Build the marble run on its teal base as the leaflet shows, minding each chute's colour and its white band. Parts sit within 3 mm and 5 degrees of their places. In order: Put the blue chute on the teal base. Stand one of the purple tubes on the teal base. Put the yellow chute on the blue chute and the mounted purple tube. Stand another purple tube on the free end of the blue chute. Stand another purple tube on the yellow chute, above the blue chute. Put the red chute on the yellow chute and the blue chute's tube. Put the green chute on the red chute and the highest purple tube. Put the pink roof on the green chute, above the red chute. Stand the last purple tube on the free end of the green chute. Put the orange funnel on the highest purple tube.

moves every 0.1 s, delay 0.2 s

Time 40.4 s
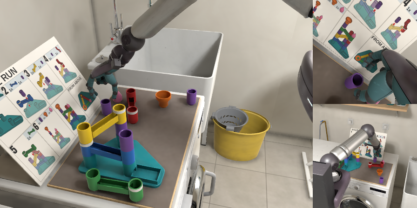C534 R452638469500600500402500519055t515512624i523582626m506582625r490540566l478539559e542527448

hold
R502507500t500505500i500495500m500495500
R503515500
R503521500t500505500i500495500m500495500
R502522500t500504500i500494500m500495500
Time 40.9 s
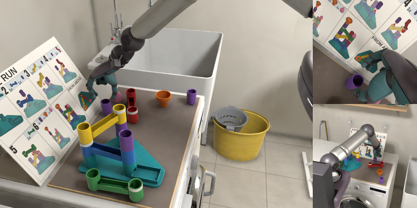C534 R452639469500600500402500519050t515514624i523579626m506579625r490540566l478539559e542527448

R501518500t500504500i500494500m500495500
R501514499t500504500i500494500m500495500
Rt500504500i500494500m500495500
Rt500504500i500494500m500495500
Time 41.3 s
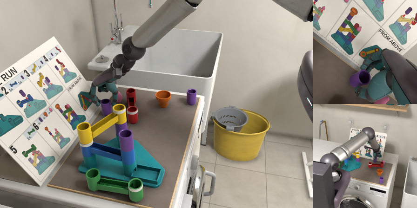C534 R452647469500600500402500519037t515520624i523571626m506572625r490540566l478539559e541534449

Rt500504500i500494500m500495500
Rt500499500i500499499m500495500
Rt501506499i500496499m500498499
Rt502518496i499492497m500494497r500500497l500501498
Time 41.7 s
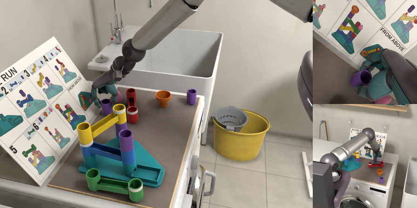C534 R452648469500600500402500519031t515521625i524567626m506568626r490540566l478539559e541534449

Rt502528492i498487496m499490495l501500497
Rt502528492i498486496m499489496r500500497l501501497
Ri498486496m499488496r500500497l501501498
R501497500t503527492r500500497l501501498
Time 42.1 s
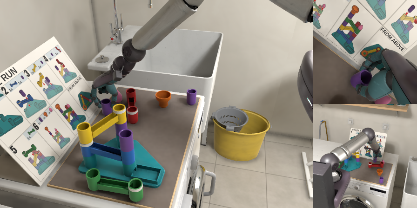C534 R452648469500600500402500519028t515523624i523566625m506567625r490540564l479539557e541534449

R501485498r500500497l500500498
R501471495m500488495r500500497l500500498
R500457482501499500500
R499450466501498500500r500501497l500501498
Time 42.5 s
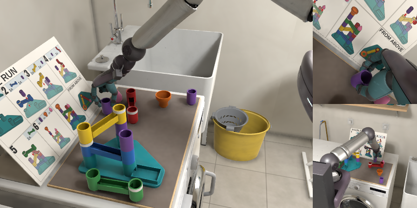C534 R452646468500600500402500519028t514523624i523566625m506567625r490540560l479540554e541533449

R498451450500496500500
R498457441500496500500
R499463436500495500500r499501499l500501499
R498465435500495500500
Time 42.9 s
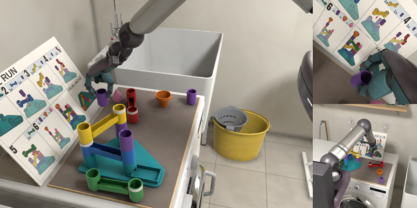C534 R451630456500600500401500516028t514523624i523566625m506567625r490541557l478541552e541518442

R498465434500495500500
R498465434499495499500r500501499
R499465434500495499500
R499466436500495500500
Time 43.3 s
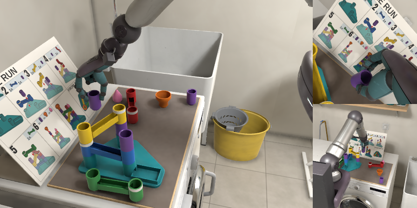C534 R450618434499600501401499510028t514523624i523566625m506567625r490542556l478542551e540504427

R499468440500495500500
R499474448499496500500
R499489462499497500500
R500504476500498500500
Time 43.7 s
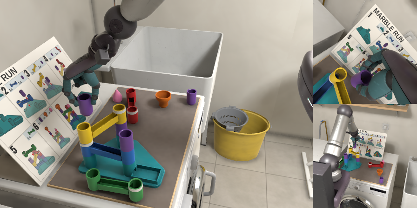C534 R449605410500600500400500504028t514523624i523566625m506567625r490543556l478542551e542493408

R501509489
hold
hold
hold
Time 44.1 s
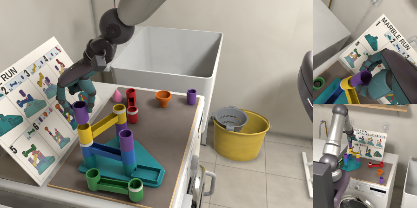C534 R449607403500600500400500502028t514523624i523566625m506567625r490543556l478542551e541494403

hold
hold
hold
R501500501
R501500502
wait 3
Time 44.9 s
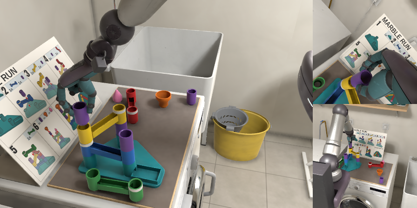C534 R449607403500600500400500502028t514523624i523566625m506567625r490543556l478542551e541494403

R501502500
R501505499
R501508499
R501508499
R501508500
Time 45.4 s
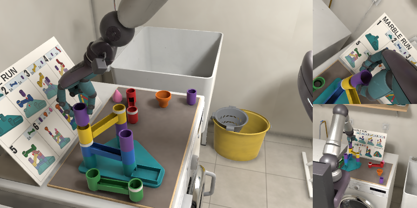C534 R449608403500600500400500502028t514523624i523566625m506567625r490543556l478542551e540494404

R501508500
R501508501
R502510501
R502511501
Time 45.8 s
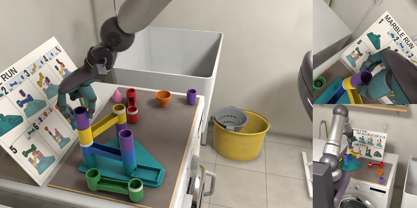C534 R449611403500600500400499502028t514523624i523565625m506566625r490543556l478542551e539496403

R503509501
R503505501
R503502501
R502501501
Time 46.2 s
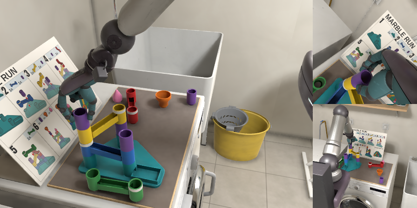C534 R449612403499600500400499502027t515523624i523565625m506566624r490543556l478542551e538497404

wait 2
Rt502521494i499490497m500492497
R502500501t501507498i500497499m500497499
Rt500499500i500501500m500501500
R502499501t500497500i500503500m500503500
Rt500495500i499505500m500505500
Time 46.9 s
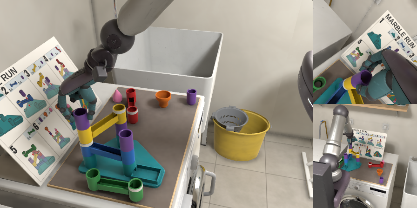C534 R449612403499600500400499502028t515523624i524566625m506567624r490543556l478542551e538497404

R502495501t500493500i500511500m500509500r500500503l501498503
R502483501t500496500i500509500r500499504l500499503
R504470505t500499500i500505500m500504501r500498507l500498505
R510464522499499500500r500499504l500499503
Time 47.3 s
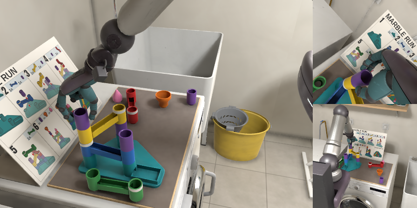C534 R449612403500600500400500502040t515517624i523572625m506573625r490542557l478541552e539497404

R517467541499498500500r500500503
R522484559500497500500r500500502l501500502
R525502566500497500500r500500502
R527517568500497500500r500500502
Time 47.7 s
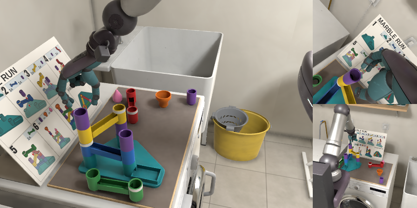C534 R451601409500600500400500501046t515516624i523577625m506577626r490541563l478540556e545490409

R527522567499497500500l500500502
R527523567500497500500r500499501
R527524567500497500500r500499501
R527524567500497500500
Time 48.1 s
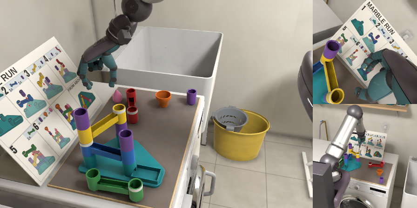C534 R460604432500600500400500497046t515516624i523577625m506577626r490541565l479540558e553493431

R526526566500497500500
R524533562500497500500
R521543554
R516551537500498500500
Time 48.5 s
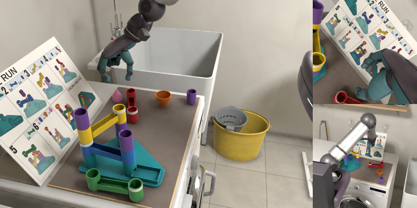C534 R469613455500600500400500494046t515516624i523577625m506577626r490540566l478540560e562502452

R510553522
R505546509
R503535503
R501520500
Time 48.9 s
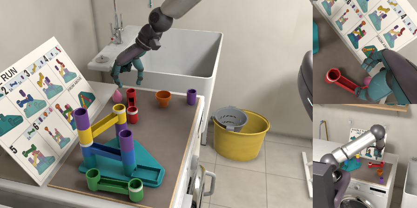C534 R475629470500600500400500491046t515516624i523577625m506577626r490540566l478540560e567519465

hold
hold
R501499499
hold
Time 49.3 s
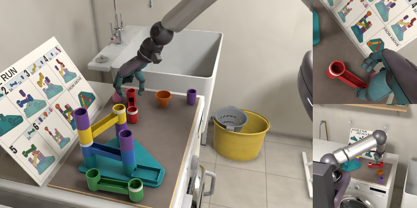C534 R475639471500600500400500491046t515516624i523577625m506577626r490540566l478540560e566526468

hold
hold
hold
R500498498
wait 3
R502509499t500505500i500495500m500494500
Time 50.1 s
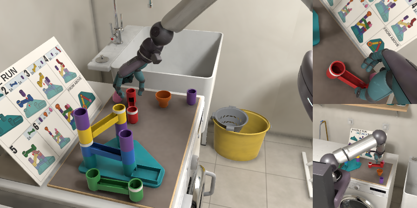C534 R475639471500600500400500491046t515516624i523577625m506577626r490540566l478540560e566526467

R502519499499499500500
R502528499t500505500i500495500m500494500
R501529499t500504500i500495500m500494500
R500524499t500504500i500495500m500494500
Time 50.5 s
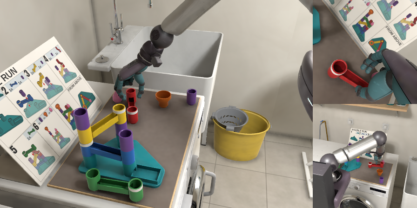C534 R475642471500600500400500490037t515520624i523573625m506572626r490540566l478540560e565528468

R500517498t500504500i500495500m500494500
R501509499t500504500i500495500m500494500
Rt500504500i500495500m500494500
Rt500504500i500495500m500499499
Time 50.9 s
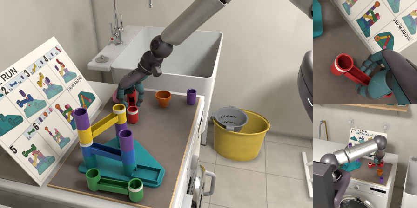C534 R475651471500600499401500490026t515525624i523567625m506565626r490540566l478540560e565536470

Rt500499500i500495500
Rt500504499i500498499m500496498
Rt501512497i499496498m500492498r500501498l501500498
Rt502519495i499493497m500490497r500500497
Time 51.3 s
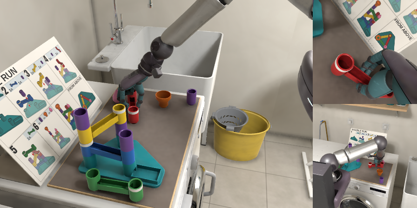C534 R475651471500600499401500490023t515525625i524563626m506563625r490540566l478540560e565537470

Rt502520494i499492497m500490496r500500497l501500497
Rr500500497
R500496499r500500497l500500498
R501484498m499490496r500500497l500500498
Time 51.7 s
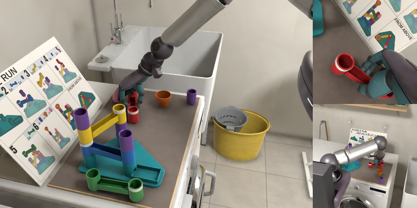C534 R475651471500600499401500490020t516527624i524562625m507562625r490540563l479540557e565537470

R503470494r500500497l500500498
R510456482500499501500
R518450468500498500500r500501497l500501498
R525453454500497500500
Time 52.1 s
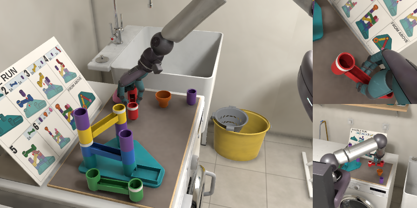C534 R476643469500600499401500490020t516527624i524562625m506562626r490540559l479540554e566529469

R529459445500496500500
R526464439500496500500t501518495r499501499l500501498
R520464437500496500500
R508464435499495499500
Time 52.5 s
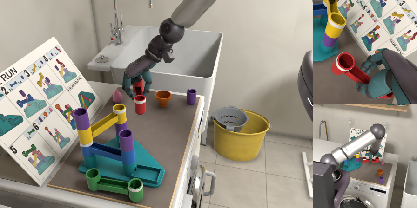C534 R485628452499600500401499486020t516527624i524562625m506562626r490541557l478541552e570510463

R497464435499495499500i499492498r500502499
R484465436499495499500
R476466439500496499500
R473469444500497500500
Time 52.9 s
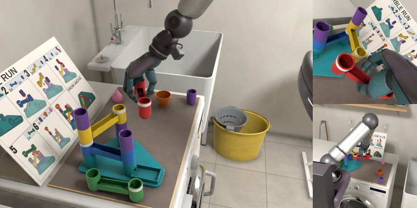C534 R486617432500600499402500481020t516527624i524562625m506562626r490543556l478542551e568499453

R474474452500497500500
R481489465
R488503478499498500500
R494509490
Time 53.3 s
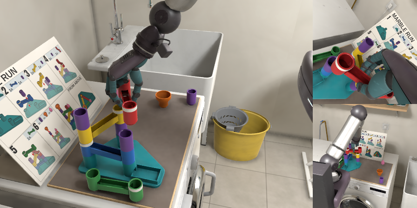C534 R476608413501600499403501477020t516527624i524562625m506562626r490543556l478542551e560489435

hold
hold
hold
hold
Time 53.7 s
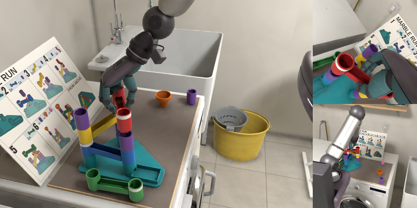C534 R474610409501600498403500476020t516527624i524562625m506562626r490543556l478542551e556491432

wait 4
R501503501501499500500
R501507501502499500500
R501509501502499500500
R500508500
R501507501
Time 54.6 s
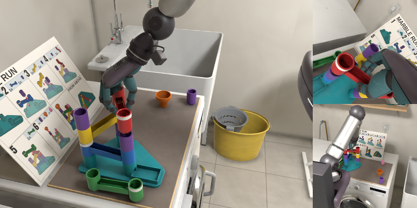C534 R474611410501600500403501475020t516527624i524562625m506562626r490543556l478542551e554492432

R501506501
R501506501
R501505500
R501504500
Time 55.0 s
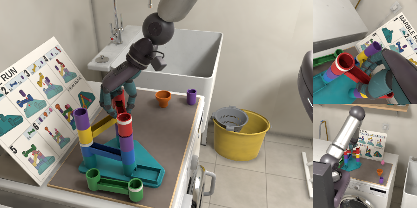C534 R474614410501600500403501475020t516527624i524562625m506562626r490543556l478542551e553493432

hold
Rt500519495m499491497
R502501500
hold
Rt500514496i499494498m500493497
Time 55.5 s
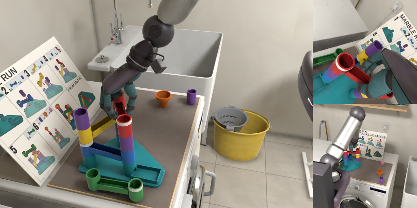C534 R474615410501600501403501475020t516527624i524562625m506562626r490543556l478542551e552494433

Rt500505499i500498499m500497499
R502500500t500499500i500501500m500501500
R502499500t500497500i500503500m500503500
R502496500t500495500i500505500m500505500
R502484500500501499500t500484500i500518500m500519499r500498503l500499504
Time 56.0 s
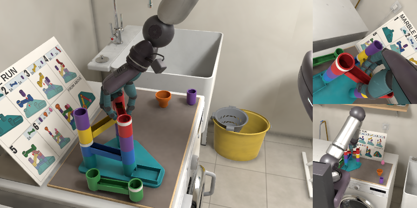C534 R474615410501600501403501475022t515526624i524563625m506563626r490543556l478542551e552494432

R505472499501503498500t500487500i500516500m500517499r500497504l500499503
R516469496502511495500t500492500m500511499r500499505l501498506
R528473492504520491500i500503500r500499503l500499503
R537485491504528488500l500500503e509466410
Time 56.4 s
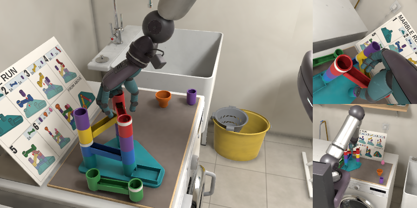C534 R475609410502600501403502477053t515512625i524580625m506581625r490541559l478540554e556487426

R540497491503533488500r500500502l500500502e505479410
R542510492502536488500r500500502e501493417
R543520491501540491500r500500502e497503418
R541525489501543494500r500500502l501500501e495513416
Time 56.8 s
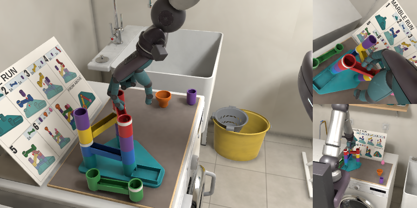C534 R485605407514599502401514504055t515512625i524582625m506582625r490540562l478540558e558479404

R535528486501545498500r500500502e494523412
R525529483502545501500r500500502e494534409
R513529479503545503500e497546407
R502528476504545504500
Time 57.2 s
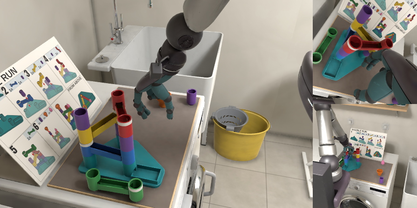C534 R499613403522597492416522550055t515512625i524582625m506582625r490540565l479539559e556482376

R492528472505545505500
R485529470506545505500
R476529467508545504500
R471529465509544504500
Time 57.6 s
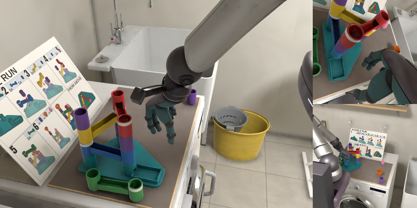C534 R500624393510599487460516590055t515512625i524582625m506582625r490540566l479539559e556505339

R469527466509540503500
R472524469508535502500
R477518477506528500500
R483513483504521500500
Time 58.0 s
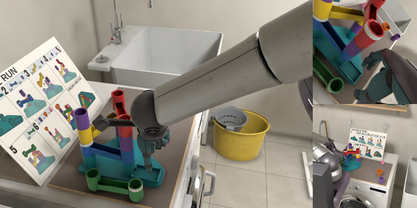C534 R491633382501600494504506600055t515512625i524582625m506582625r490540566l479539559e556526328

R491507491502512500500
hold
hold
R501499501500500500500
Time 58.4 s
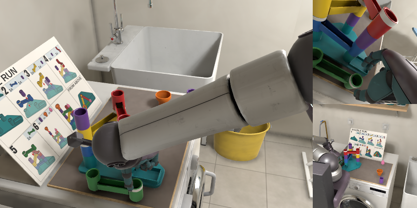C534 R484639375500600500532500595055t515512625i524582625m506582625r490540566l479539559e550540328

hold
hold
R500505501t500505500i500495500m500495500
R500512501
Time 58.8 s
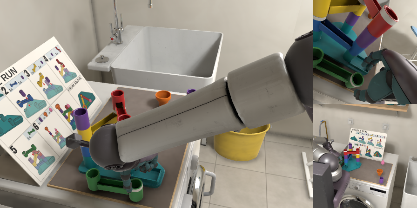C534 R483639375500600500533500594055t515512625i524582625m506582625r490540566l479539559e550540329

R501518501t500505500i500495500m500495500
R501519501t500504500i500495500m500495500
R501516501t500504500i500495500m500496500
R501512501t500504500i500495500m500496500
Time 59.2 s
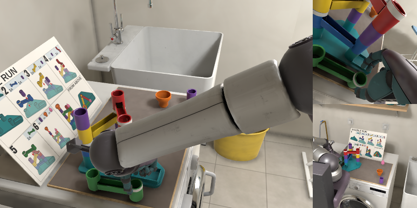C534 R483643375500600501533499595044t515517625i524576625m506576625r490540566l479539559e549542329

Rt500504500i500495500m500496500
R501502500t500505500i500495500m500496500
Rt500505500i500495500m500496500
Rt500505500i500495500m500496500
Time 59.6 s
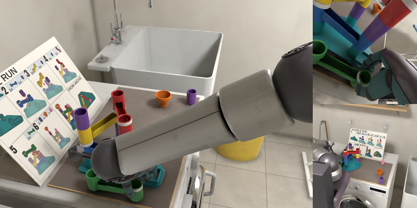C534 R483647375500600500533500595034t515522625i524570625m506571625r490540566l479539559e548546330

Rt500506498i499497499m500498499
Rt501516496i499493498m500494498r500500498l500500498
Rt502526492i498489496m500489496r500500497
Rt502527491i498487496m500488495r500500497l501500497
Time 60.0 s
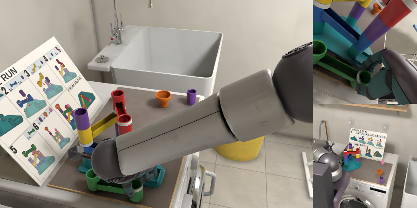C534 R483647375500600500533500595030t515523624i524567626m506569625r490540566l479539559e548546330

Ri498486496m500487495r500500497
Rr500500497l501501498
Rr500500497l500500498
R499492500500498500500r500500497l500500498
